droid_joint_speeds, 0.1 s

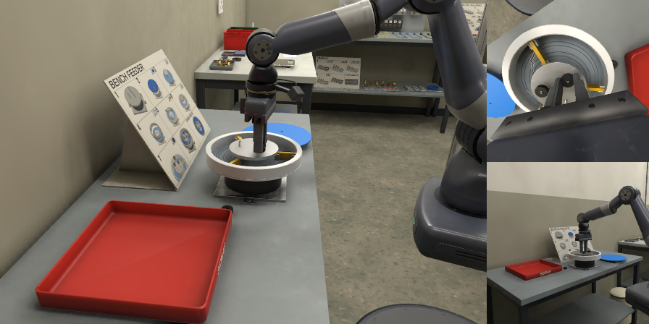R joints -22 38 68 0 74 -167, 538 197 119, 0 0 -100, -16 99 0, 23. Torso joints 455. Camera 216 1001 479, 37 -83 -42, -91 -42 1

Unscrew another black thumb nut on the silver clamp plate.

[0.00, 0.00, 0.00, 0.01, 0.00, 1.07, 1.00, 0.000]
